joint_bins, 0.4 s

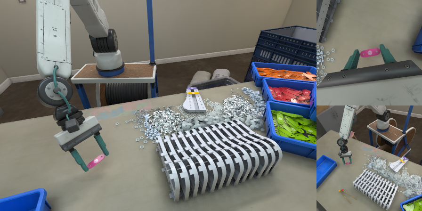R joints -5 36 103 -128 -27 -91, 906 109 69, 33 39 -86, 78 -62 2, 60. Camera 1178 322 481, -80 -4 -60, -3 100 -3

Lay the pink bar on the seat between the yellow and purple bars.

101 100 171 169 164 147 116
